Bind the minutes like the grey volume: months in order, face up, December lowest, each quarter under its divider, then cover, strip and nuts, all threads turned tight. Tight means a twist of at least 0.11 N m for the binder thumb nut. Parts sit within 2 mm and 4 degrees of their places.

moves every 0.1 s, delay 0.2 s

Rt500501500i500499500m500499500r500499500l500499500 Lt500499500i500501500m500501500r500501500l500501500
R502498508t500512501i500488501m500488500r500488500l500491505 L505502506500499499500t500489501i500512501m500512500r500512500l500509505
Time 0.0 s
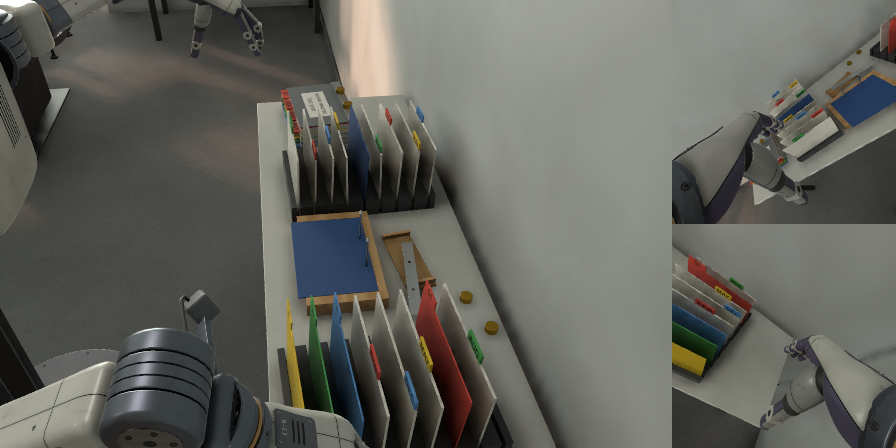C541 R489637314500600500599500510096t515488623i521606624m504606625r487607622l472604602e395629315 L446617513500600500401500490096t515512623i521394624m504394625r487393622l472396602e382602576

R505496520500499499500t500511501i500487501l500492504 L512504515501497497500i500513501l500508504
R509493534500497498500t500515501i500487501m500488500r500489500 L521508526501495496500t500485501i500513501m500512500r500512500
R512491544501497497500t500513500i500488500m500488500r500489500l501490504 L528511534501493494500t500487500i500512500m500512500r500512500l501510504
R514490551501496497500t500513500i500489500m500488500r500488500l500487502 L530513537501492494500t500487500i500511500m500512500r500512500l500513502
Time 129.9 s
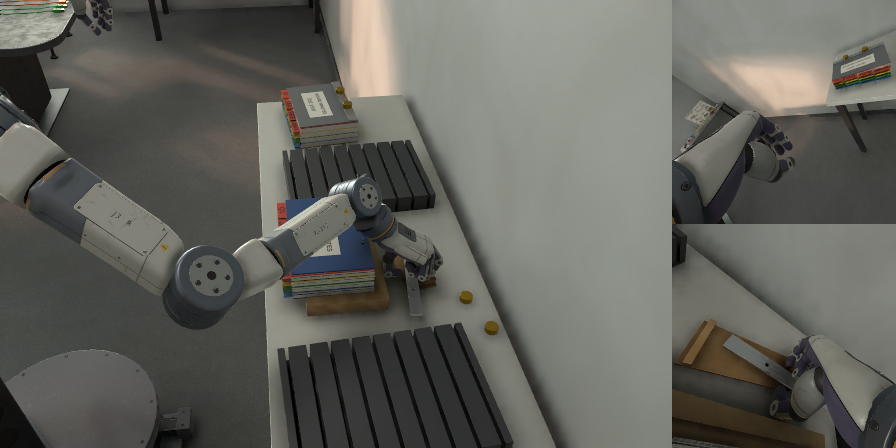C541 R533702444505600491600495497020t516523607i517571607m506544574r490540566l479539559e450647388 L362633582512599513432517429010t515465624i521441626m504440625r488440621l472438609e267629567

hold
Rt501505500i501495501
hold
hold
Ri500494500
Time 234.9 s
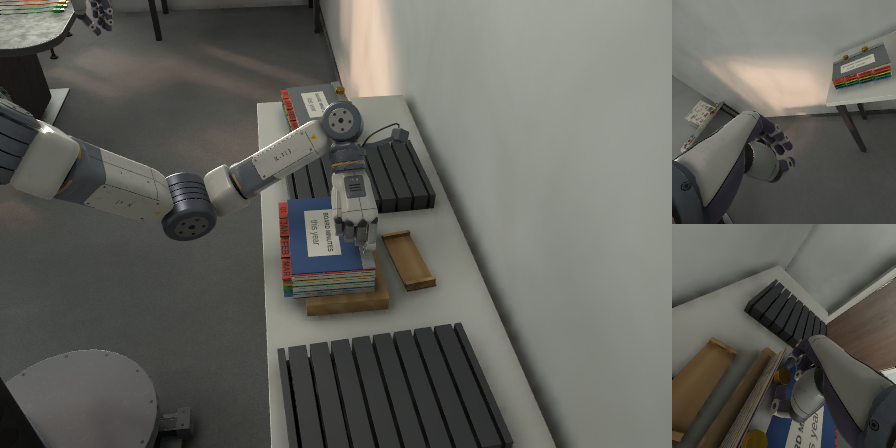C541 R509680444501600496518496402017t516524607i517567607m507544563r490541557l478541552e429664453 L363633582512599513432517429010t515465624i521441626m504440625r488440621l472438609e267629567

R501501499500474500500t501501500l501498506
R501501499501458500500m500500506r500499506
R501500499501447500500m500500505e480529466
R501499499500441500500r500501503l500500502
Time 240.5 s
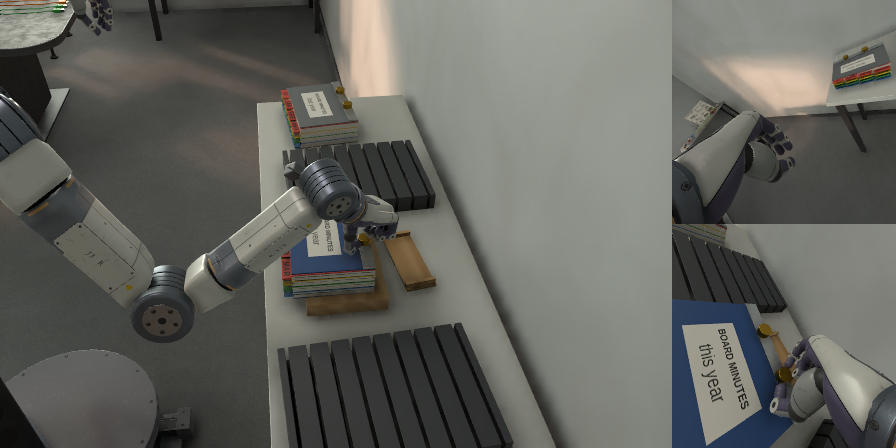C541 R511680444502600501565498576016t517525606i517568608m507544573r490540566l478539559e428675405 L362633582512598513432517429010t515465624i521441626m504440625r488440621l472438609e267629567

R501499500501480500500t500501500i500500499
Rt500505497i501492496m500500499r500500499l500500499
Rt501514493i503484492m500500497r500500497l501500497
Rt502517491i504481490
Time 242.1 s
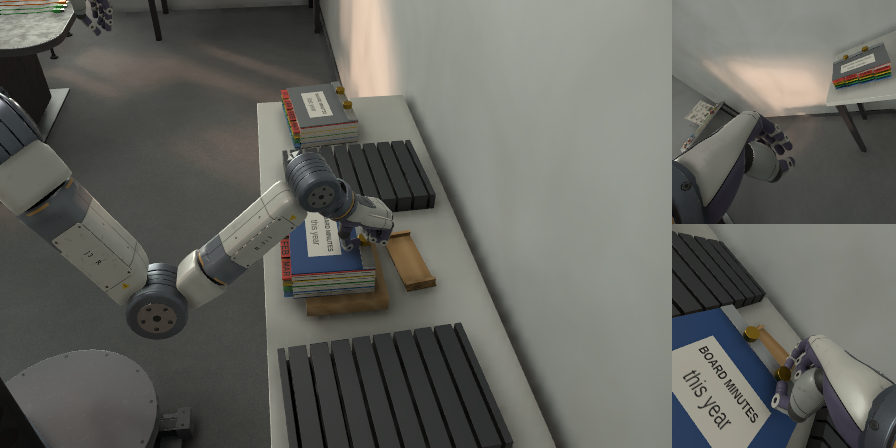C541 R510680444503600501593497536008t518530606i518564608m506544564r491541557l479541552e424677409 L362633582512599513432517429010t515465624i521441626m504440625r488440621l472438609e267629567

R499500501499559500500t502519490i502480487r500502499
R499499502499559499500
R500499500499559499500
R500499501499558500500i504481488
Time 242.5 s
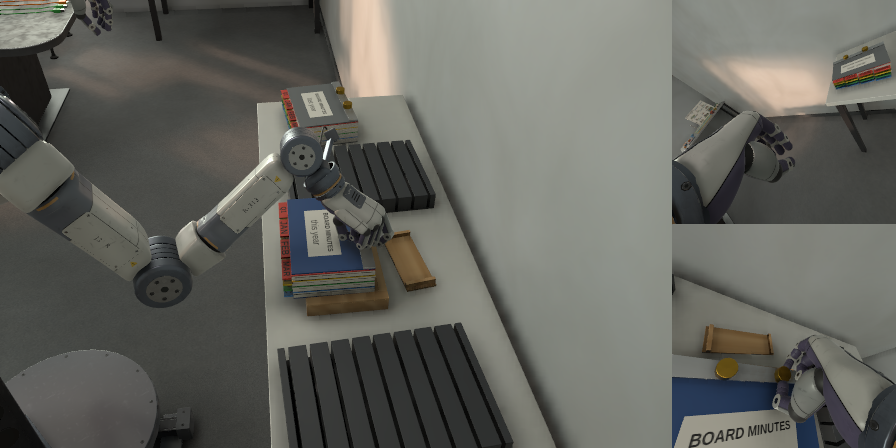C541 R509680444502600499590498457008t517531606i518563608m506545563r490542556l478542551e421678427 L362633582512598513432517429010t515465624i521441626m504440625r488440621l472438609e267629567

R501499501499559500500
R501499500499554500500
R501499500499544500500e517465537
R501499499499530501500e510471532
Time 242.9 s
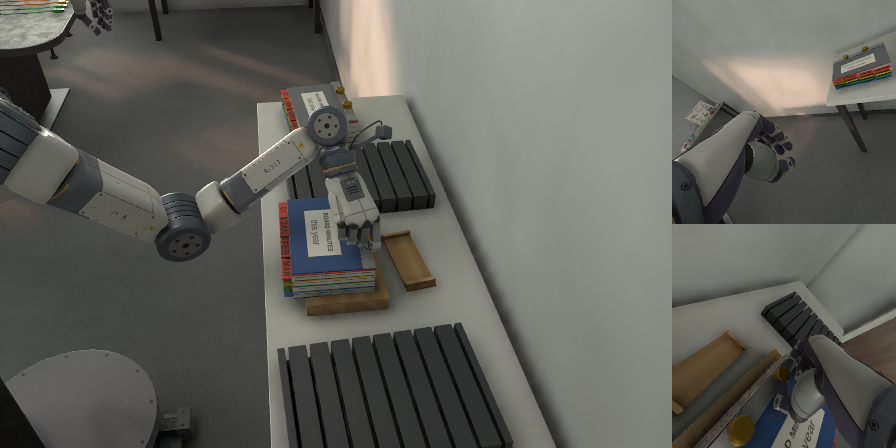C541 R509680445501600497531497405008t514531606i519563608m506545563r490543556l478542551e427670445 L362633582512598513432517429010t515465624i521441626m504440625r488440621l472438609e267629567

R501500499500514501500t507519489
hold
hold
Rt508519489
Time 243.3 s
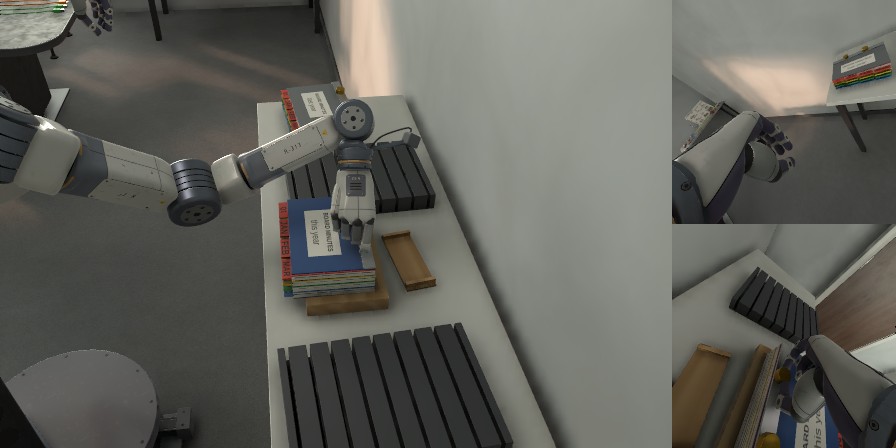C541 R509680445500600497497497400008t513531606i519563608m506545563r490543556l478542551e432659457 L362633582512599513432517429010t515465624i521441626m504440625r488440621l472438609e267629567

R501500499500501500500
R500500499500506500500e503493506
R500500499500511501500e505486511
R501500499500514501500e507482513
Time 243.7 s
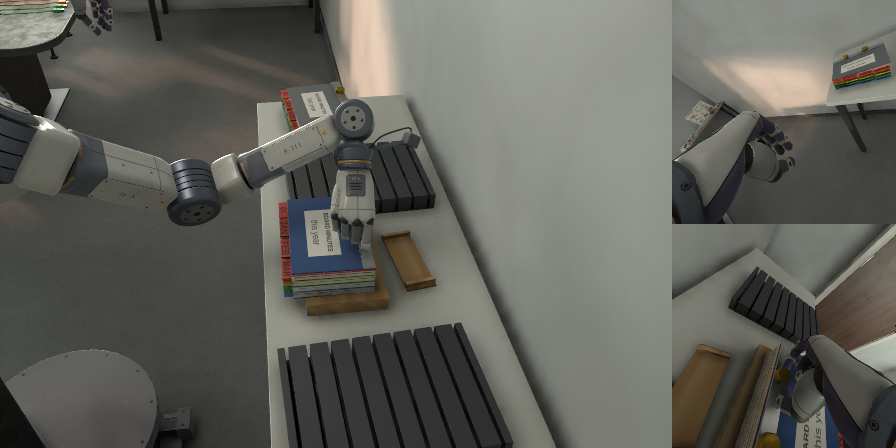C541 R509680445500600497496497400008t513531606i519563608m506545563r490543556l478542551e432659457 L362633582512599513432517429010t515465624i521441626m504440625r488440621l472438609e267629567

R501500500500514500500t509519489e507482511
R501500499500509500500
R501500499
hold
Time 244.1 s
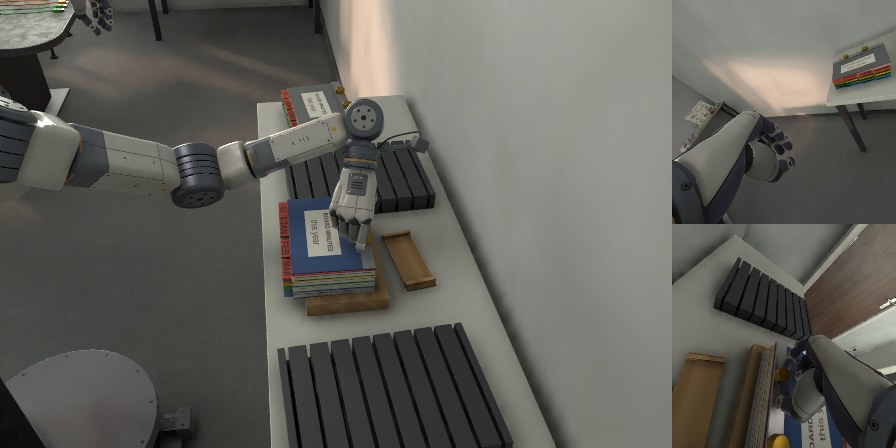C541 R508680445500600497479497402008t513531606i519563608m506545563r490543556l478542551e434653462 L362633582512599513432517429010t515465624i521441626m504440625r488440621l472438609e267629567

hold
R502500499500505500500e504492505
R501500499500510500500e507486508
R501500500500513500500e508481510
R502500500500512501500t510519488
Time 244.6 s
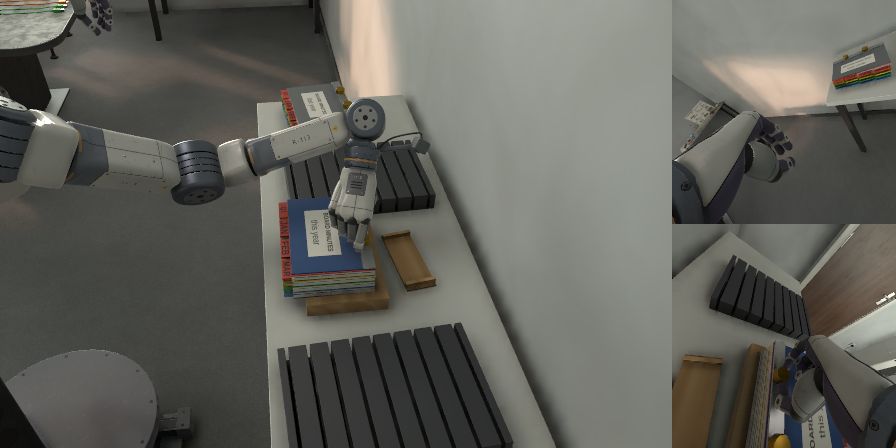C541 R508680445499600497476497403008t514531606i519562608m506545563r490543556l478542551e434652463 L362633582512598513432517429010t515465624i521441626m504440625r488440621l472438609e267629567

R503500499500508500500
R504500498i503483490e505493501
hold
hold
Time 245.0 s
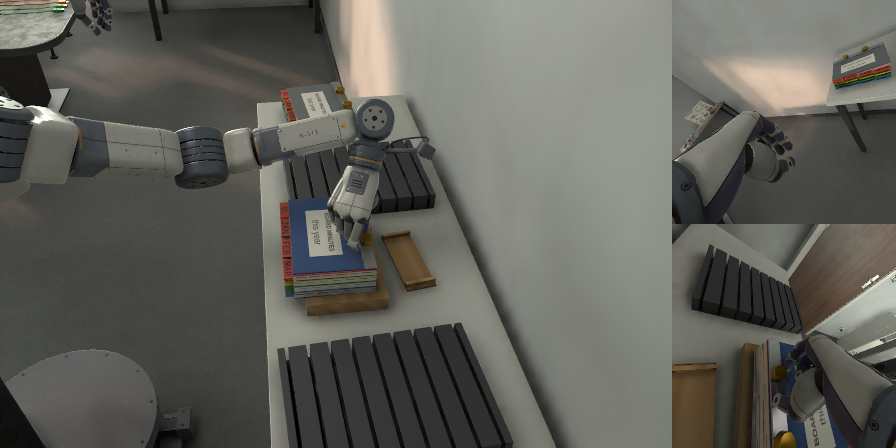C541 R508680446499600496461496408006t517531606i519560607m506545563r490543556l478542551e436646466 L362633582512599513432517429010t515465624i521441626m504440625r488440621l472438609e267629567

hold
R504500496t504510495i502492496
Rt500499500i500499500e504495501
R506500496t500497500i500502500
R507500496t500495501i499504500e505492501
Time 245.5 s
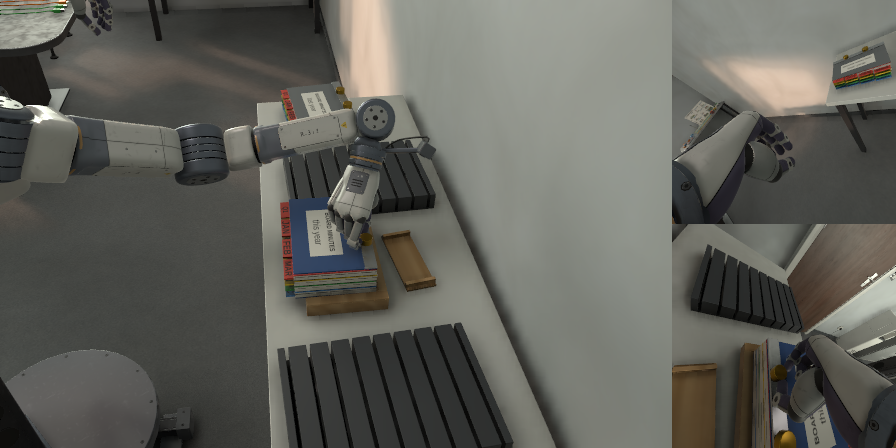C541 R508680446499600496461496408006t517532607i518561607m506545563r490543556l478542551e436645466 L362633582512599513432517429010t515465624i521441626m504440625r488440621l472438609e267629567

R506499496t501492499i499509499m500499503r500499502l500499501e505493501
R505496500t502491500i499510500m500499507r500497503l500499504
R501487511501499501500t501493499i499506500m500498507r500499505l500499503
R498480523501495501500t501498500m500499507r500499503l501499505
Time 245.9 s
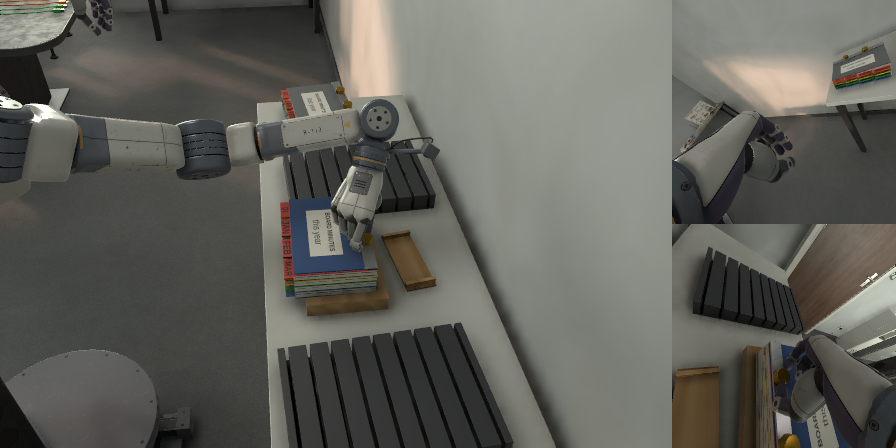C541 R510679445499600496461496408016t516525607i517567607m506544564r490542557l478541552e438642467 L363633582512599513432517429010t515465624i521441626m504440625r488440621l472438609e267629567

R497484528500481500500t500502499m500500505r500501505l500500503e486506510
R497493528500465500500r500499505l500500503e476530501
R497500527500455500500m500501502r500499505l500500502e473545489
R497502526500454500500t500501500e478546479
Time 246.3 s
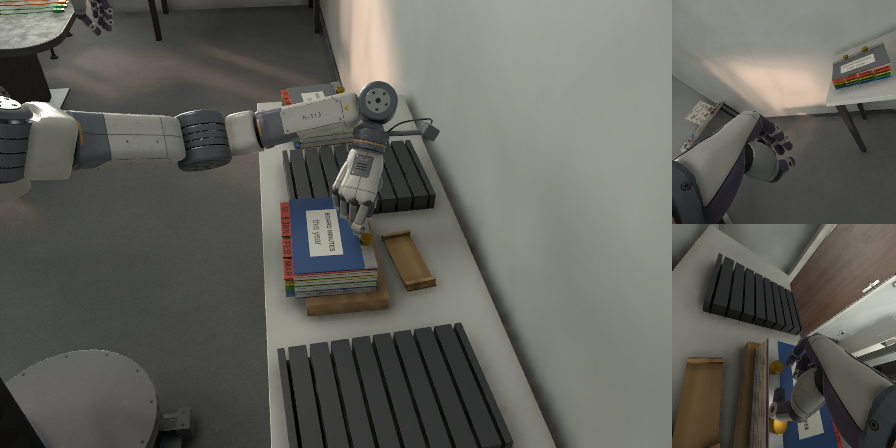C541 R510674452499600497470497405021t517521607i517571607m506543572r490541561l478540556e436641470 L362633582512599513432517429010t515465624i521441626m504440625r488440621l472438609e267629567

R497502522500462500500e485536478
R497502515500473500500l501500501e490522486
R499500509500486500500
R500500503501495500500l500499501
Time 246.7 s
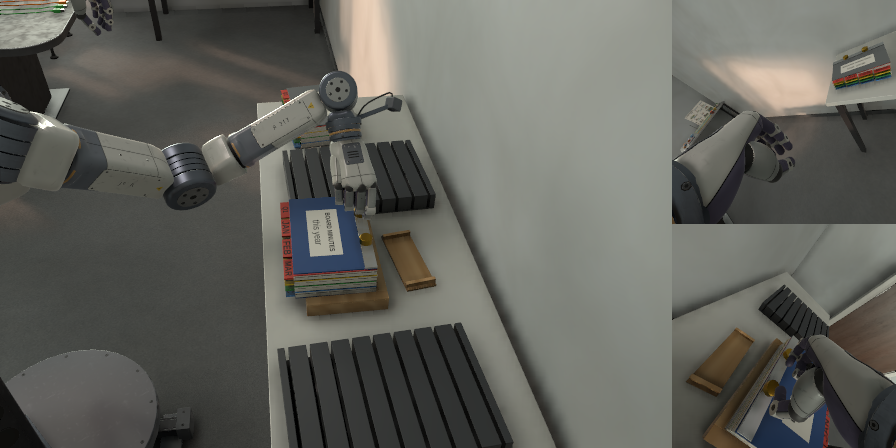C541 R509674462501600496528496404020t517523606i517571607m506544574r490540566l478540558e427657464 L362633582512599513432517429010t515465624i521441626m504440625r488440621l472438609e267629567

Rl500499501
hold
R500501500500500500500
hold
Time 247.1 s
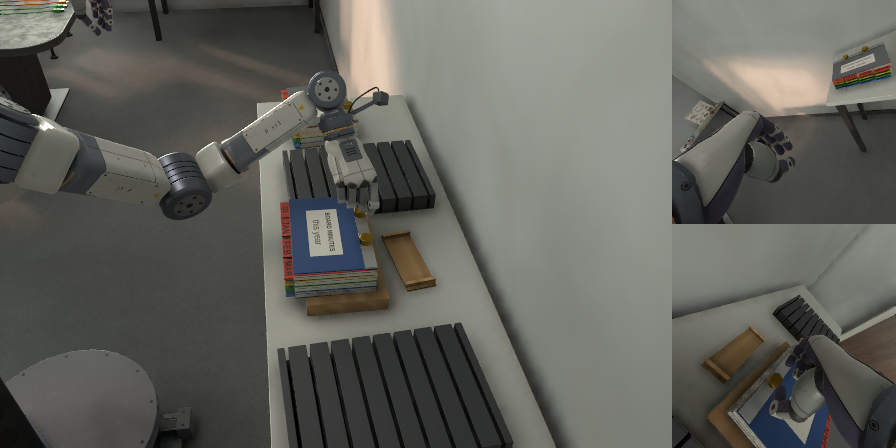C541 R509674464501600497540497409019t517523606i517571607m506544574r490540566l478539559e426660462 L362633582512599513432517429010t515465624i521441626m504440625r488440621l472438609e267629567

hold
hold
R500503500
R500507501e501504494
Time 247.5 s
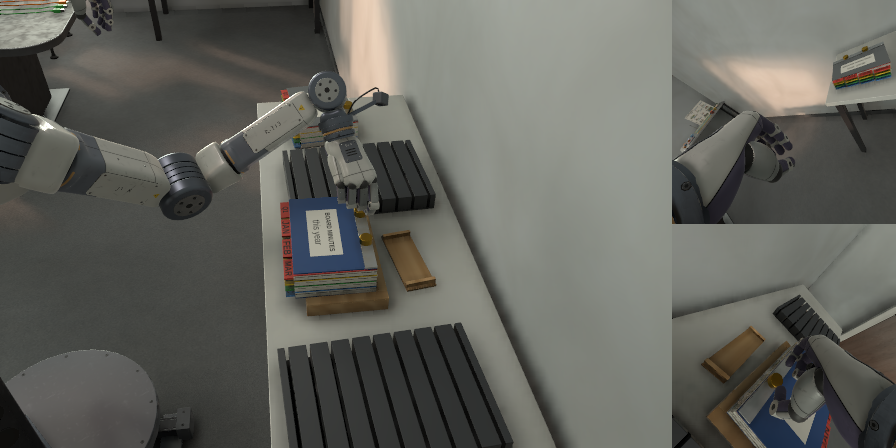C541 R509674464501600497540497409019t517523606i517571607m506544574r490540566l479539560e426660462 L362633582512599513432517429010t515465624i521441626m504440625r488440621l472438609e267629567

R500512501
R500513500
R500511499
R500507500
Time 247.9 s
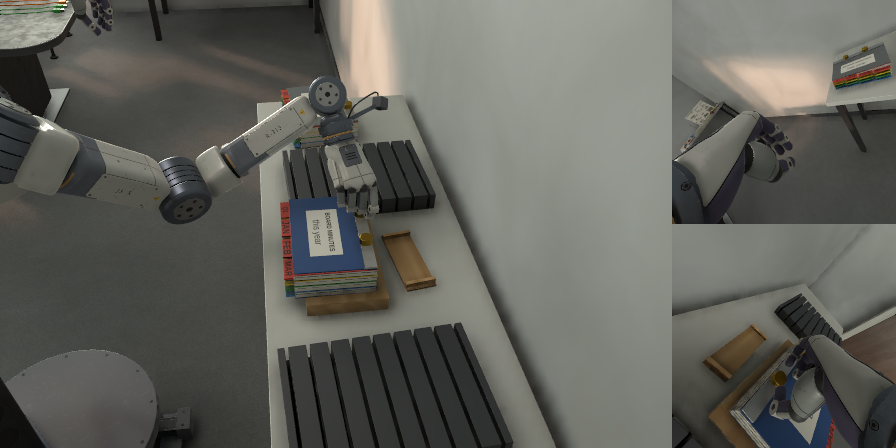C541 R509677465501600497540497409020t517523606i517571607m506544574r490540566l479539560e426661461 L362633582512598513432517429010t515465624i521441626m504440625r488440621l472438609e267629567

R500504500
hold
hold
Rt500505500i500495500
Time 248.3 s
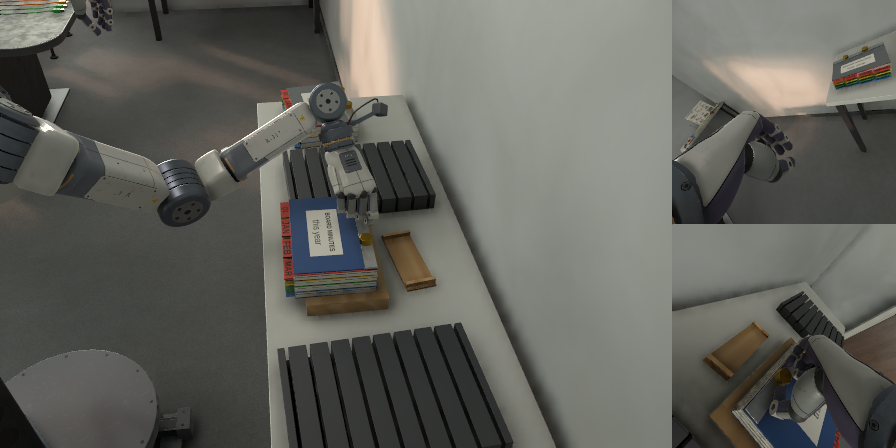C541 R509680465501600497540497409020t517523606i517571607m506544574r490540566l479539560e425662460 L362633582512599513432517429010t515465624i521441626m504440625r488440621l472438609e267629567

hold
hold
Ri500495500
Rt500497500i501495500
hold
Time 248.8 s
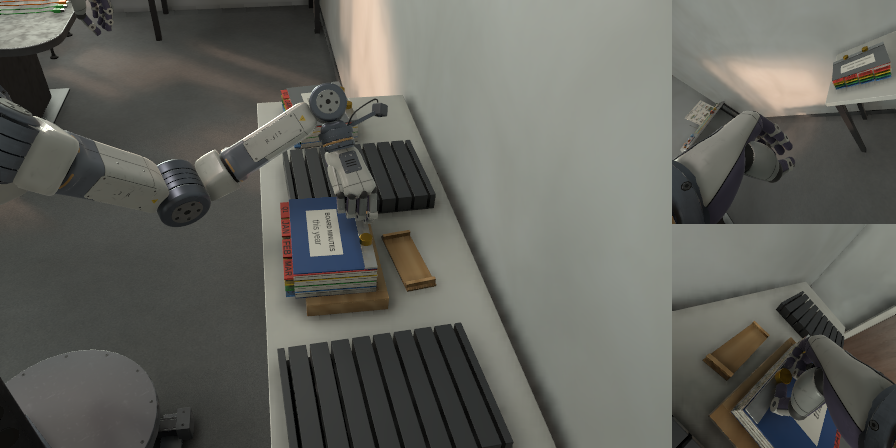C541 R509680465501600497540497409013t517527606i517567607m506544574r490540566l479539560e425662460 L362633582512599513432517429010t515465624i521441626m504440625r488440621l472438609e267629567

Rt500499500i500499500
Rt501509497i501493496m500500499r500500498l500500499
Rt502518493i503486492m500500497r500500497l501500497
Rt502522490i504481488
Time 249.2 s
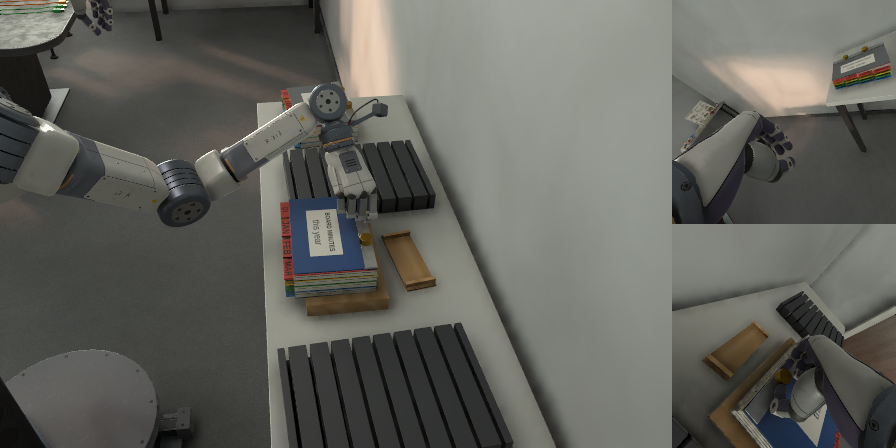C541 R509680464501600497540497409014t517525606i518563608m506544574r490540566l479539560e425662460 L362633582512599513432517429010t515465624i521441626m504440625r488440621l472438609e267629567

Rt502520491i503482489m500500497r500500497l501501497
Rt502521490i503480488m500500497r500500497l501500497
Rm500500497
Rm500500497r500500497l500500498
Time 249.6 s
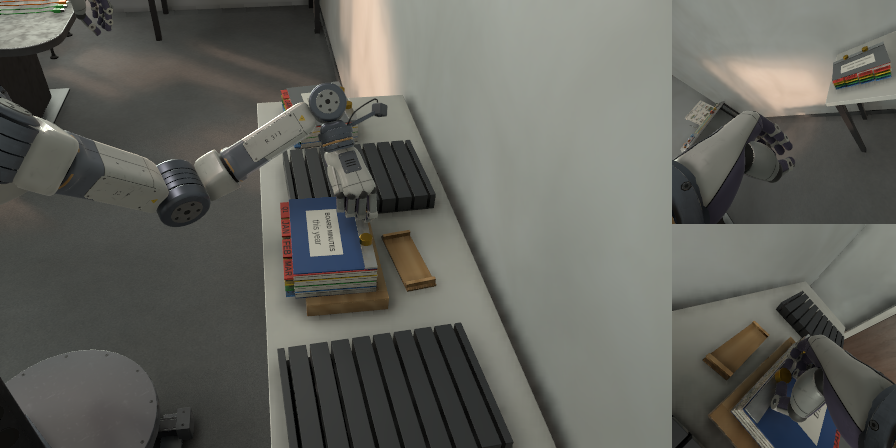C541 R508680465501600497540497409009t518529606i519562607m506544571r490540563l479539557e425662460 L362633582512599513432517429010t515465624i521441626m504440625r488440621l472438609e267629567

Ri504479487m500500497r500500497l500500498
hold
R500500499500505500500m500500497r500501498l500501498
R500500499500513500500
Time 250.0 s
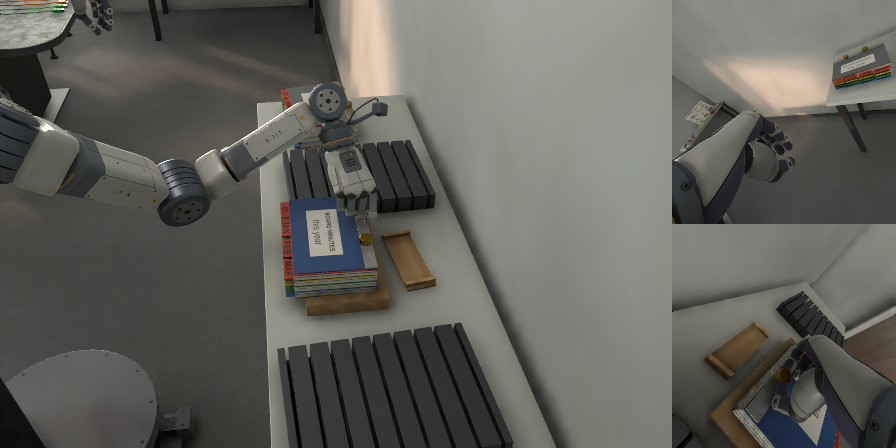C541 R509680465501600497540497409009t517530607i518563608m506544567r491540559l479539554e425662460 L362633582512599513432517429010t515465624i521441626m504440625r488440621l472438609e267629567

R500500500499522500500
R500500500499532500500t504521488m500501498r499501499l500501499
R500500499500534500500e519467516
R499501499500530500500e514467518
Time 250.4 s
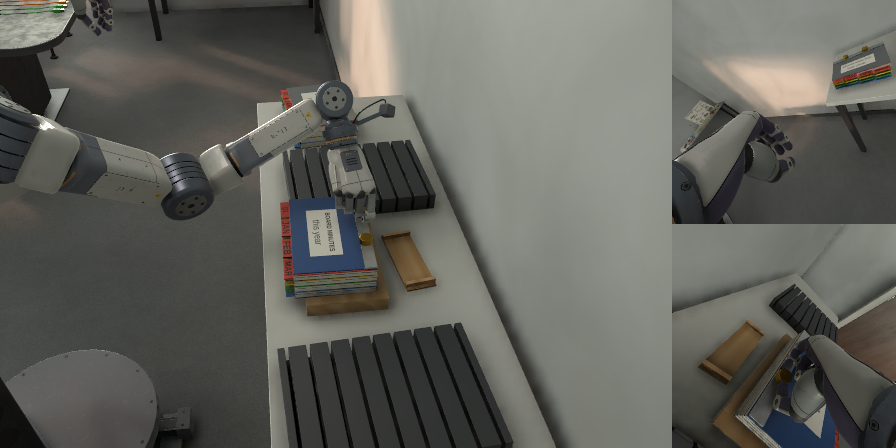C541 R509680465501600497526497403008t515530607i519562608m506544564r491541558l479540552e428658462 L362633582512599513432517429010t515465624i521441626m504440625r488440621l472438609e267629567

R498501499500521500500t510521488r500501499l500501499
R497501499500511501500e504486507
Rt514521487r500502499
hold
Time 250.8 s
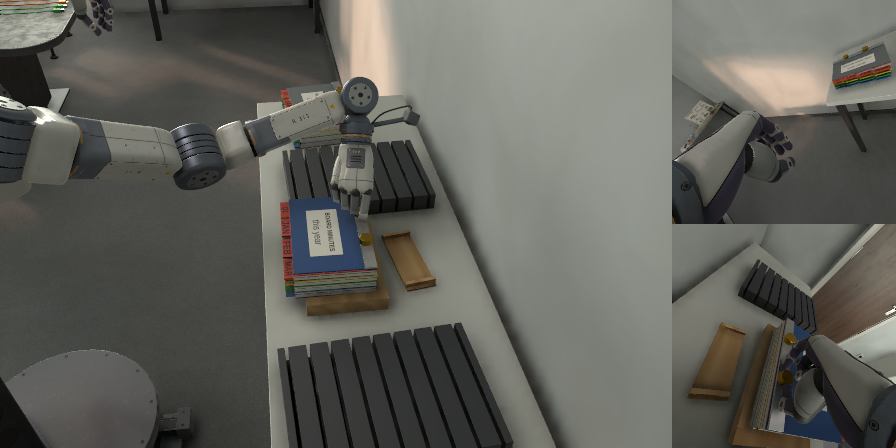C541 R509680465500600496488496401008t508530607i520563608m506545563r490541557l478541551e434646468 L363633582512599513432517429010t515465624i521441626m504440625r488440621l472438609e267629567

hold
Rt509511495i501489494
Rt499500500i500499500r500499500
Rt500498500i500502500
Rt499495500i499504500
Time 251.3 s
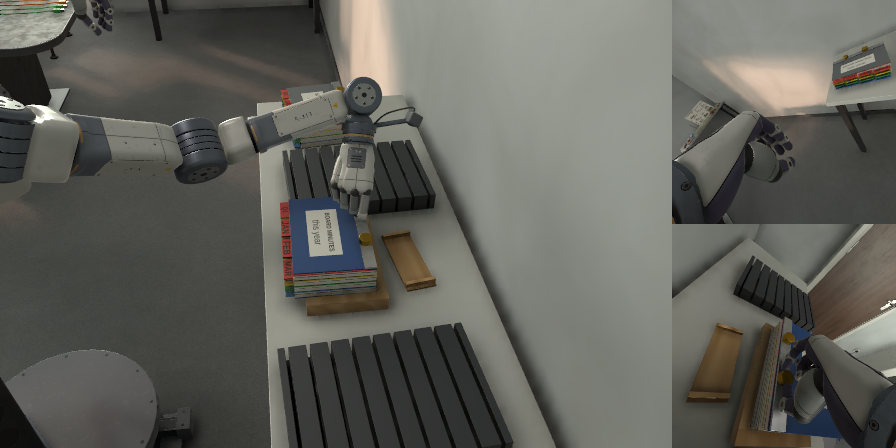C541 R509680465500600496486496401008t507530607i520562608m506545563r490543556l478542551e434645469 L363633582512599513432517429010t515465624i521441626m504440625r488440621l472438609e267629567

Rt501491501i499510500m500499503r500499502l500499501
Rt506491501i498508500m500499507r500499506l501498505
Rt508497499i498505499m500499508r500500505l500498504
Ri498501499m500499507r500499503l501498504
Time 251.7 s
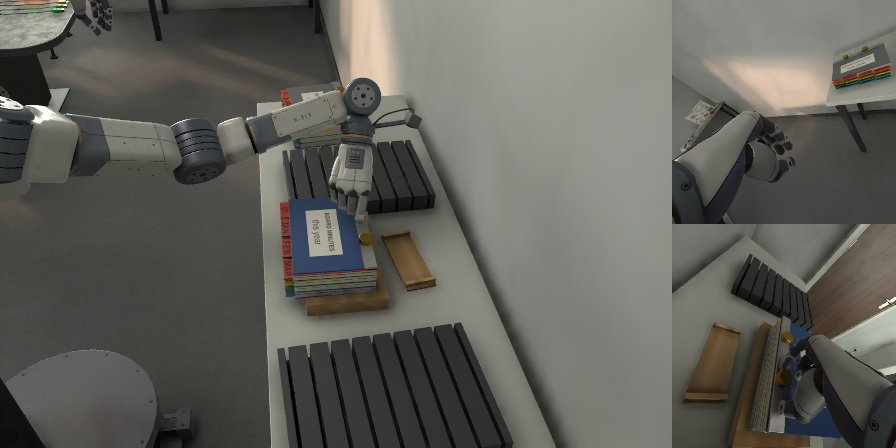C541 R508680464499600496484496401015t507526607i519567608m506545563r490542556l478542551e434645469 L362633582512599513432517429010t515465624i521441626m504440625r488440621l472438609e267629567

Rt504502499m500500505r500500502l500499504
Ri499499500r500500502
R500499500t502501500r500500502
R501497500m500500501r500500502l501500502
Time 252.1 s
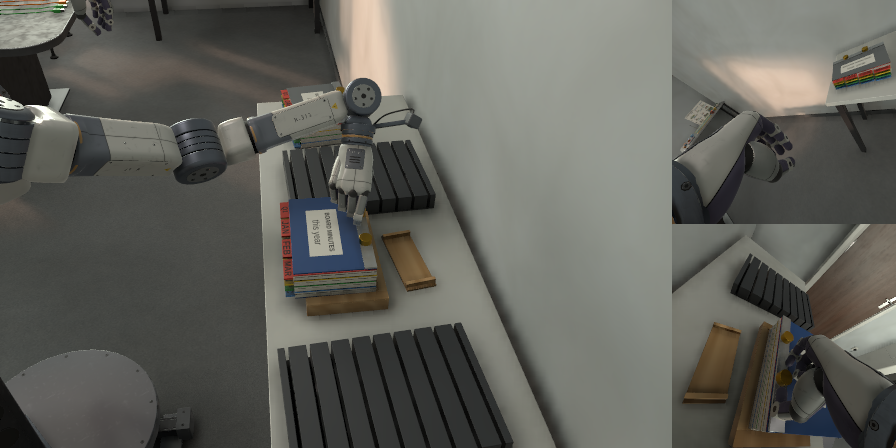C541 R508680465499600496484496401020t515522606i517572608m506543572r490541561l479539556e434645469 L362633582512599513432517429010t515465624i521441626m504440625r488440621l472438609e267629567

R498488499t500492502i499508502r500500502e496496506
R493474496500499500500r500500502e490493514
R487464494500489500500i499507501e481504513
R484464492500473500500r500499501e476527499
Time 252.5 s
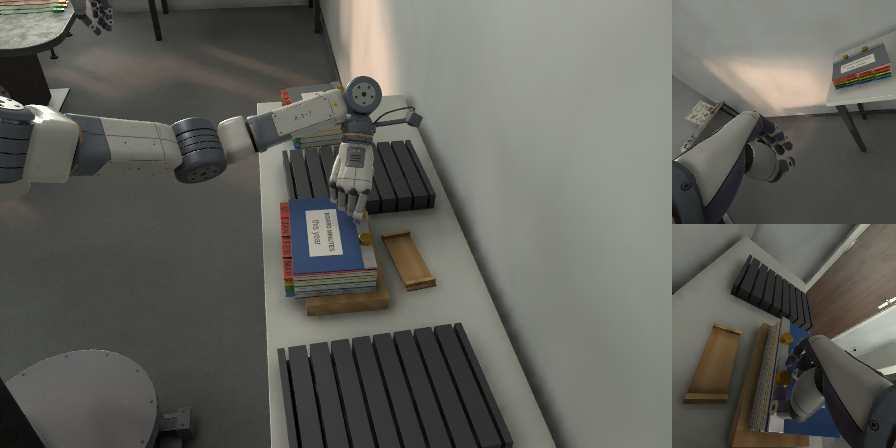C541 R508678464499600496484496401021t517522607i517572608m506543574r490541564l479539559e434644470 L363633582512599513432517429010t515465624i521441626m504440625r488440621l472438609e267629567

R482467492500461500500e477543483
R481469492500455500500e483544474
R480470492500453500500e488538470
R479471492499453500500e492529472
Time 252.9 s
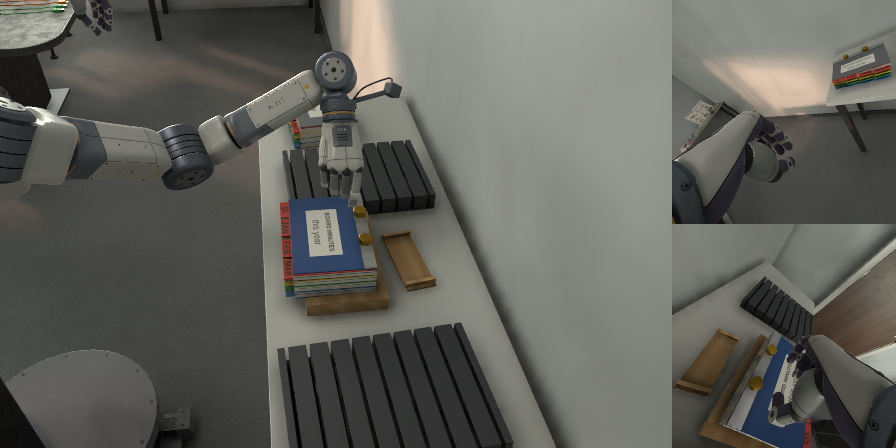C541 R503664462501600497515497401031t516515609i516579609m506543574r490540566l479539559e426652470 L362633582512599512432517429010t515465624i521441626m504440625r488440621l472438609e267630567

R477471492499454500500e495522477
R476472491500454500500e496515484
R476474490500454501500e496507494
R475476489500455500500e491498509
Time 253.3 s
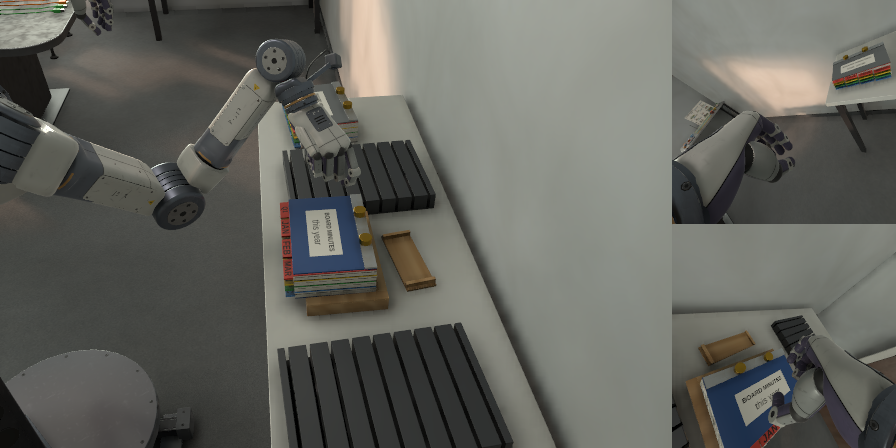C541 R494652459503600498571496430032t516515609i516579609m506543574r490540566l479539559e422665460 L362633582512599513432517429010t515465624i521441626m504440625r488440621l472438609e267629567

R475482489500460500500e488492520
R479489491499469500500e487489524
R486495494499480500500e491490519
Re496494510
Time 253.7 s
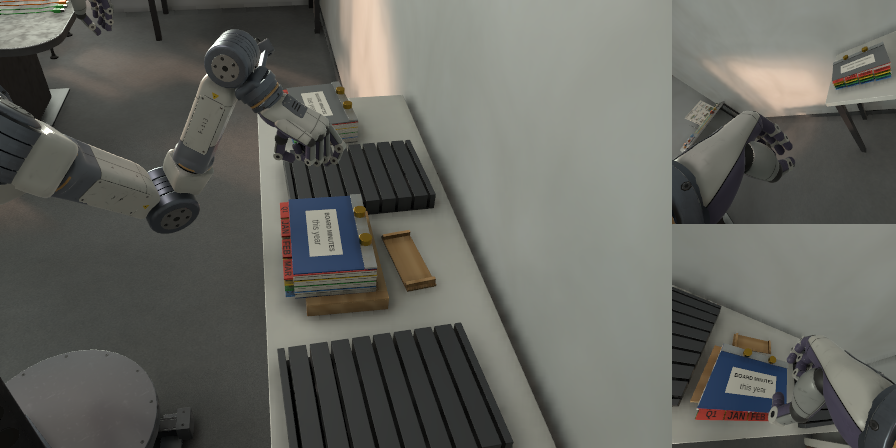C541 R484643455504600500599496483032t516515609i516579609m506543574r490540566l479539559e418665462 L362633582512599513432517429010t515465624i521441626m504440625r488440621l472438609e267629567

hold
hold
hold
R511506497500498500500t500504498i501495498e508505488
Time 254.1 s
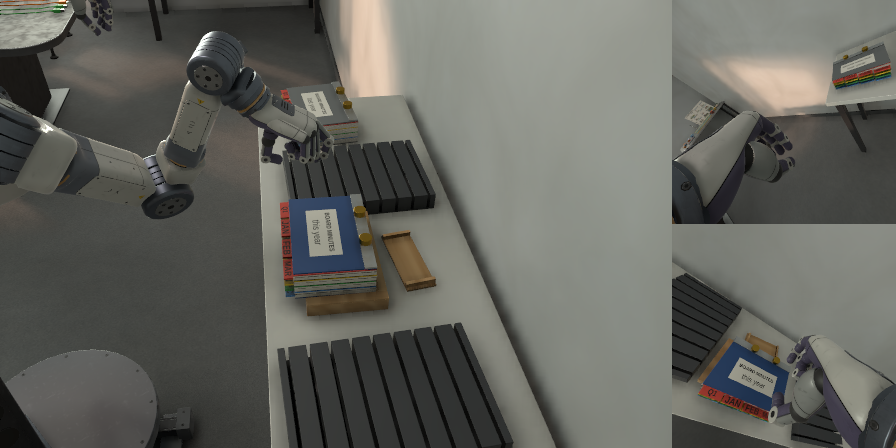C541 R481641454504600500600496501032t516515609i516579609m506543574r490540566l479539559e416663467 L362633582512599513432517429010t515465624i521441626m504440625r488440621l472438609e267629567

R523514493500496500500e515512473
R532528490500495500500t500504498e515522458
R534540490500495500500t501505499i501496500e506525457
R534547490500494500500t501503500i500499500e496522466
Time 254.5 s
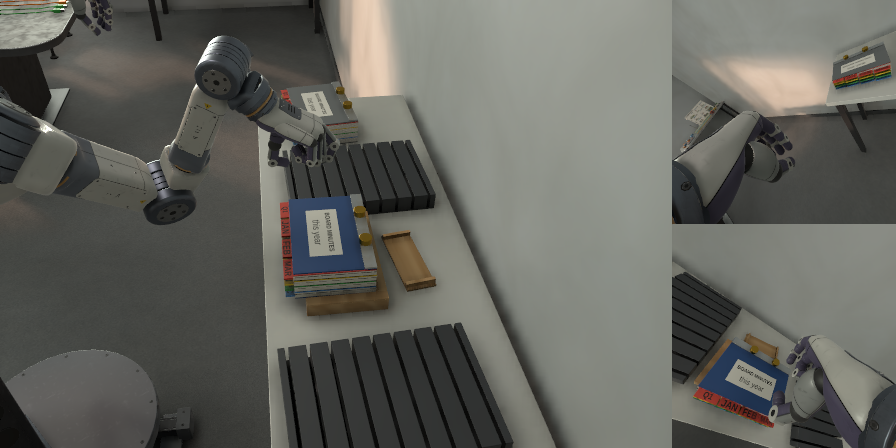C541 R485644453504600500600496504027t516517607i516575608m506543574r490540566l479539559e419665462 L362633582512599512432517429010t515465624i521441626m504440625r488440621l472438609e267629567

R532548491500494500500t500505499i500495499m500500499r500500499l500500499
R533547491501494500500t500502500i500498500m500501500r500500501l500501500e496515472
R534543490501494499500t500504499i501493498m500500499r500500499l500500499e504515460
R531531490500495499500t500500501i500501501m500500501r500500501l500500501e510510457
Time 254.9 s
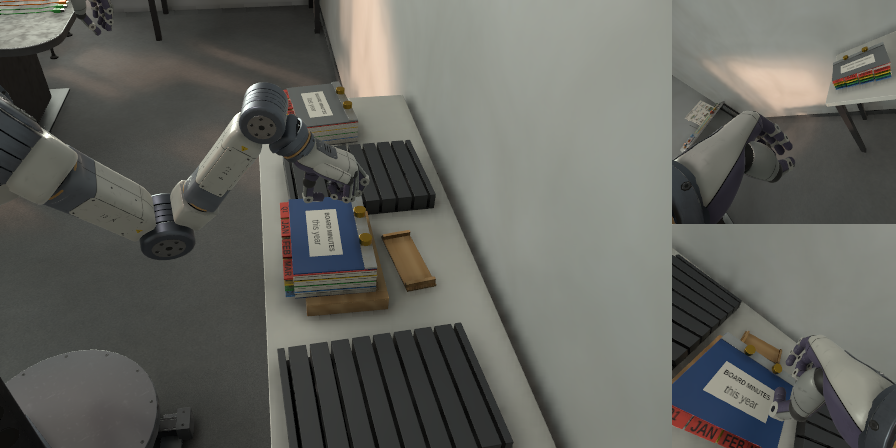C541 R498661448503600500599497512021t517522606i517572607m506543574r490540566l479539559e419673448 L362633582512598513432517429010t515465624i521441626m504440625r488440621l472438609e267629567

R524518493500497499500e512504466
R513506497e508500481
R505502499i500501500
hold
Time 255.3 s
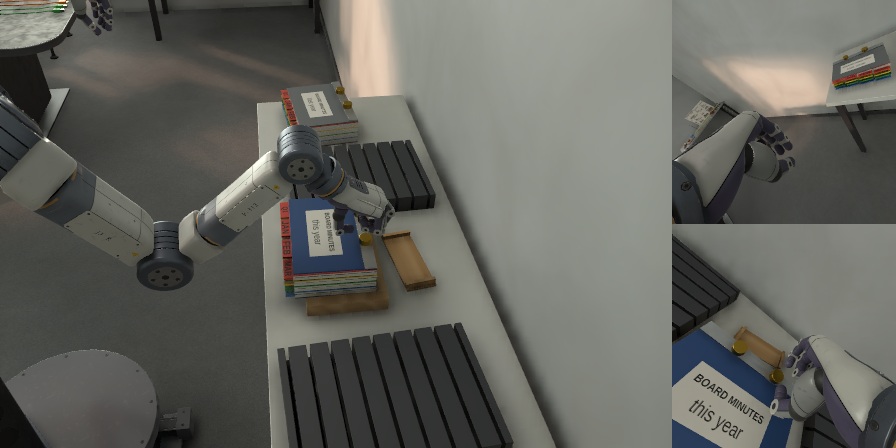C541 R510673444503600500598497518018t516524607i517570607m506543574r490540566l479539560e422677433 L363633582512598513432517429010t515465624i521441626m504440625r488440621l472438609e267629567

hold
hold
R500504501
R499508501e497504491
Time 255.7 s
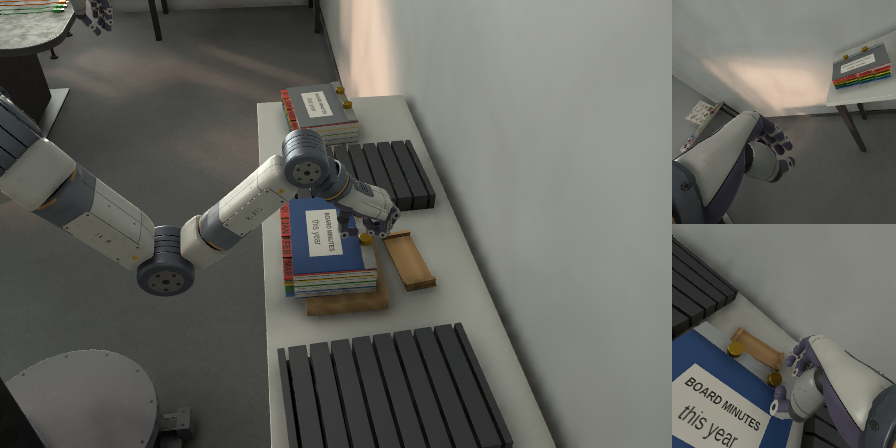C541 R511674444503600500598497518019t516523607i517571607m506543574r490540566l479539560e423677431 L362633582512599513432517429010t515465624i521441626m504440625r488440621l472438609e267629567

R499511501e497505486
R500512500e496505486
R500511500
R500508500
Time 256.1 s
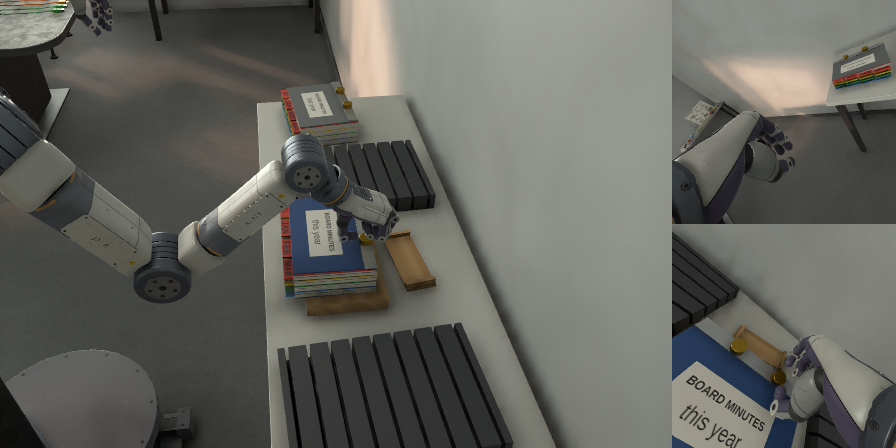C541 R511677444503600500598497518019t516523607i517571607m506543574r490540566l479539560e422678429 L362633582512599513432517429010t515465624i521441626m504440625r488440621l472438609e267629567

R500504500
hold
hold
Rt501505499i500495500
